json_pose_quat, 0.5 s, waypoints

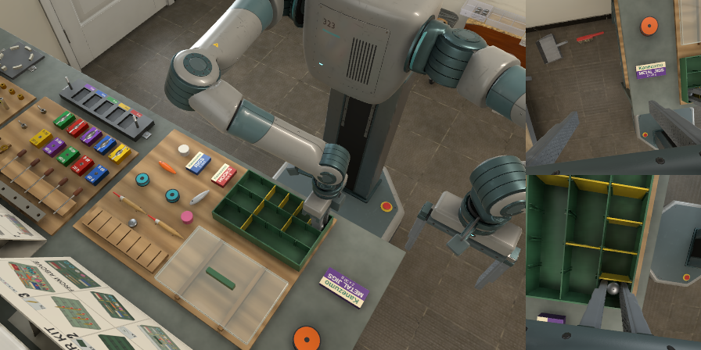R 435 136 25, 0 0 -100, -100 -1 0, 23. L 494 422 258, 0 0 -100, 0 -100 0, 128. Base. Camera 975 352 1053, -46 -34 -82, -57 82 -1
{"right": {"position": [0.435, 0.136, 0.025], "rotation": [0.001, 0.710, -0.704, 0.001], "gripper": 0.023}, "left": {"position": [0.494, 0.422, 0.258], "rotation": [0.000, 1.000, 0.000, -0.001], "gripper": 0.128}, "base": [0.000, 0.000, 0.000]}

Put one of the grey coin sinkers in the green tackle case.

{"right": {"position": [0.436, 0.135, 0.028], "gripper": 0.038}, "base": [0.000, 0.000, 0.001]}
